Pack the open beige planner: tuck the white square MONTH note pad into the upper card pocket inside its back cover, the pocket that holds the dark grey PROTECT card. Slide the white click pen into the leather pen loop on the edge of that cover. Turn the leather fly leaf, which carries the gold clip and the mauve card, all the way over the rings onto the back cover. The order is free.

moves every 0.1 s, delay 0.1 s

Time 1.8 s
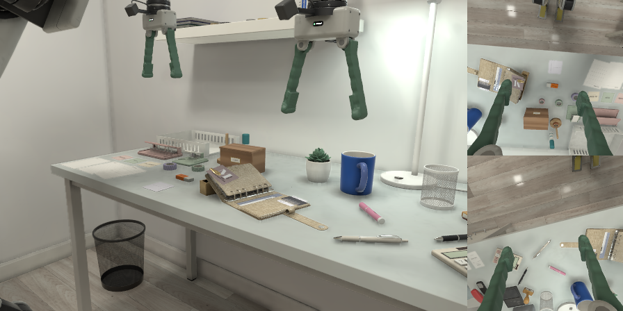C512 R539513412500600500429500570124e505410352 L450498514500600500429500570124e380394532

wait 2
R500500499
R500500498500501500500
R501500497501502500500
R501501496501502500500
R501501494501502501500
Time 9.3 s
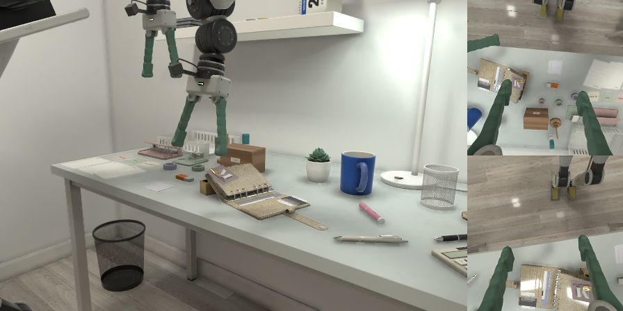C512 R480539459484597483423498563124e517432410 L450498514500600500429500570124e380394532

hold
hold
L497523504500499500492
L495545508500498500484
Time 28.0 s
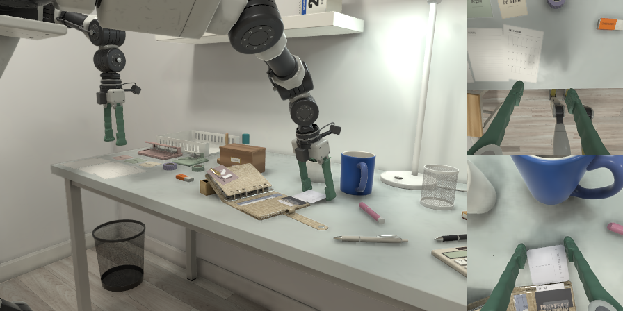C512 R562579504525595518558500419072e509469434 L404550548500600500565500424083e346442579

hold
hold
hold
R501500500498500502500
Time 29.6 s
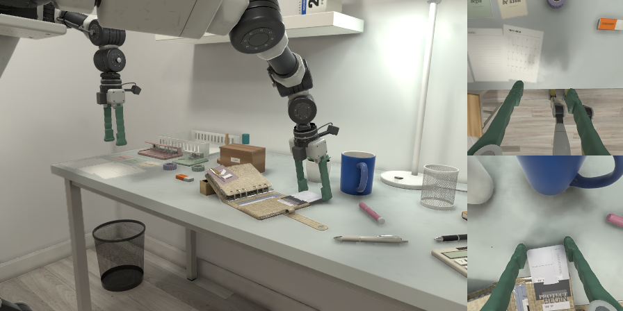C512 R559579502521597515558499419072e510469433 L404550548500600500565500424083e346442579

R504500502
R507499505501500499500
R508499507
R508499506501500498500
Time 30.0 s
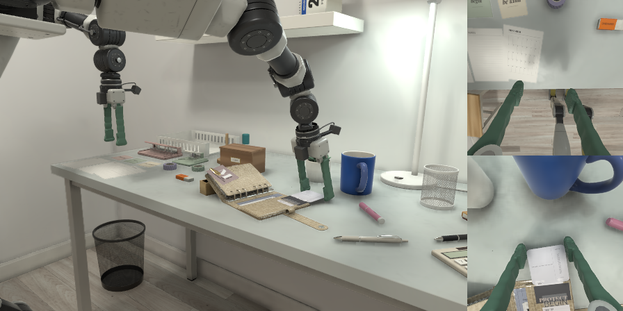C512 R561579503522596515558500419072e509470434 L404550548500600500565500424083e346442579

R506500504502500497500
R504501503503500496500
R501501501
R499500499
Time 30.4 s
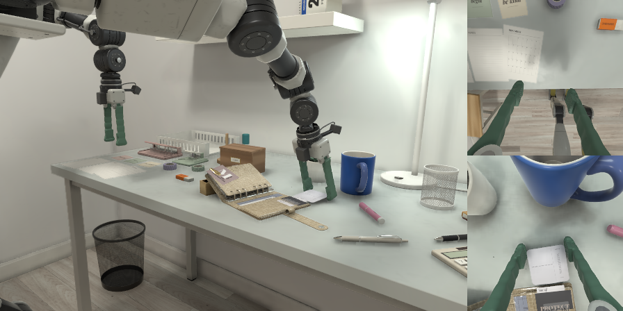C512 R563579505526595518558499419072e509471435 L404550548500600500565500424083e346442579

R498499499
R497500498
R497500497
R497500497
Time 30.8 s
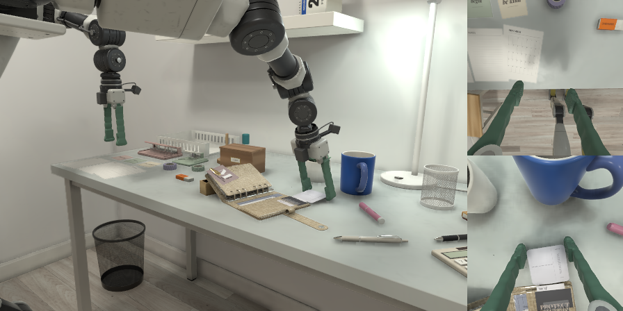C512 R562579504526595518558499419072e510470433 L404550548500600500565500424083e346442579

hold
hold
hold
R499500500
R498500499
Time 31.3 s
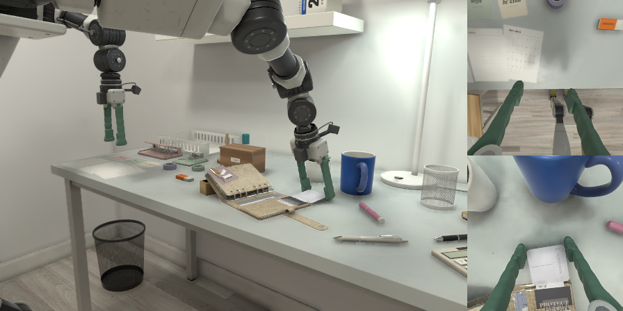C512 R562579504526595518558500419072e511470432 L404550548500600500565500424083e346442579

R499499499
hold
R500499500
R500499500
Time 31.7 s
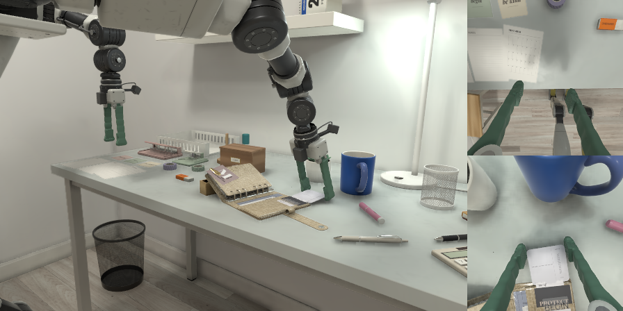C512 R561579503526595518558500419072e511469431 L404550548500600500565500424083e346442579

hold
R499499499
R498500499
R498500498499500501500
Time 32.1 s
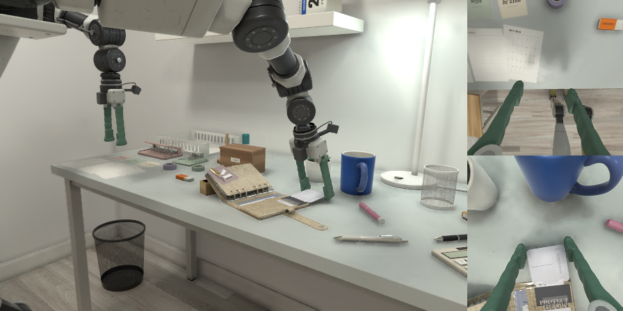C512 R561578503526595518558499419072e511469431 L404550548500600500565500424083e346442579

R497501498
R497500498
R497501498
R497501497500500501500
